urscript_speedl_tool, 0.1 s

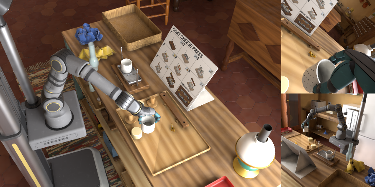R 42 1103 824, 0 100 0, 98 -1 22, 59, tips 13 3 105, 18 74 105, 3 75 105. Camera 2084, 0 74 67, 100 -1 0

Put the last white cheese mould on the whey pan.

speedl(in_tool([0.222, -0.067, -0.053, 0.00, -0.01, -0.19]), a=5)
rq_move(115)
set_thumb([0.000, 0.000, 0.000])
set_index([0.000, 0.000, 0.000])
set_middle([0.000, 0.000, 0.000])
